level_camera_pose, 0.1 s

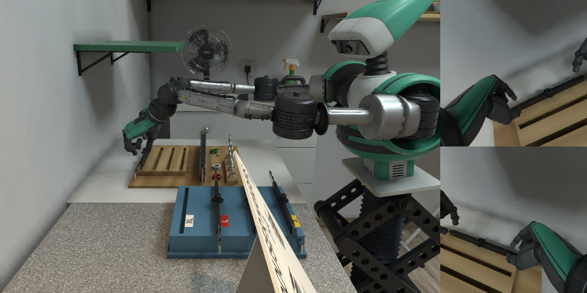R -236 350 1220, 1 88 -47, -100 0 -4, 7, tips 15 31 124, 15 62 126, 7 43 74, -10 40 66, -22 39 60. L -230 346 1035, -1 96 28, 100 0 3, 7, tips 15 -31 124, 16 -63 125, 6 -44 74, -10 -40 66, -22 -39 59. Base. Camera 421, 1 30 95, 100 -2 0
R441587555501588453400500496007t500500500i500500500m500500500r500500500l500500500 L442586509499596528600500503007t500500500i500500500m500500500r500500500l500500500 B500500500

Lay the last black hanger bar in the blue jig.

R441593555502588453400501496000t501505500i501493500 L443592509499596527600500503003t500497500i500504500m500500499
